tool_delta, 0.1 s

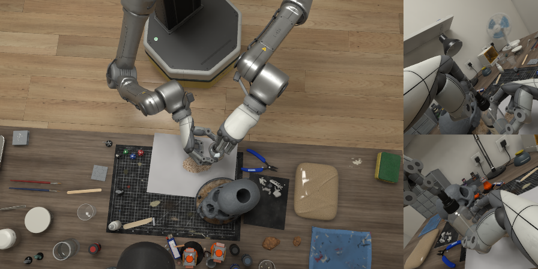R 47 1019 139, 87 34 -34, -36 0 -93, 41, tips 14 22 134, 25 79 135, 6 80 135, -11 47 60. L 50 910 140, -31 86 -41, 52 52 68, 0, tips 22 -48 87, 19 -51 134, 6 -47 80, -11 -43 72. Camera 1111, 0 98 19, 100 0 0

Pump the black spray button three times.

R501500500500500500485t505541485i498479494m500479493r500500500 L500510518500500500500t500500500i499500500m500500500r500500500
